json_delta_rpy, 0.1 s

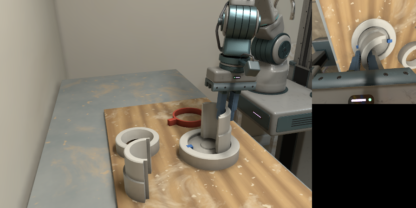R 406 347 115, 9 0 -100, 100 2 9, 16. Base. Camera 703 919 416, -19 -90 -39, -97 22 -3

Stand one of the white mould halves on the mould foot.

{"arm": {"position": {"x": 0.1, "y": 0.2, "z": -2.4}, "grip": 0.00}}
